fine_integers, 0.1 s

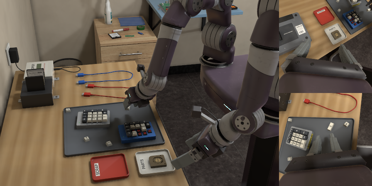R 409 -189 66, 21 -63 -75, -97 -20 -11, 31. L 367 220 138, 49 -47 -73, -72 -70 -3, 94. Base. Camera 716 924 791, -25 -82 -51, -95 30 0
40858,-18884,6625,20141,-17081,8554,3100,36700,21973,13754,24873,-10683,9987,9400,0,0,0

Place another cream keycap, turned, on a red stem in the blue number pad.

40696,-21889,5883,16926,-19615,6821,3100,36701,21950,13744,24875,-10692,9968,9400,-1,-3,-1
